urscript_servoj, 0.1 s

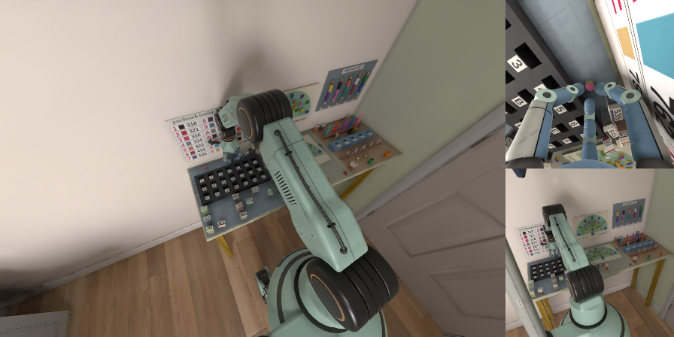R joints -4 53 71 -2 48 63, 608 41 838, 1 -1 -100, 53 -84 1, 20, tips 0 -18 147, 15 9 147, -16 9 147. Torso joints 290. Base. Camera 38 180 1532, 54 -25 -81, -42 -91 0
servoj([-0.0696, 0.9318, 1.2443, -0.0264, 0.8350, 1.0930])
rq_move(219)
set_thumb([0.000, -0.018, 0.147])
set_index([0.015, 0.009, 0.147])
set_middle([-0.016, 0.009, 0.147])
set_torso([0.290])
set_base([0.000, 0.000, 0.0000])

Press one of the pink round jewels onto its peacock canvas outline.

servoj([-0.0625, 0.9461, 1.2339, -0.0085, 0.8343, 1.0304])
rq_move(218)
set_thumb([0.000, -0.019, 0.147])
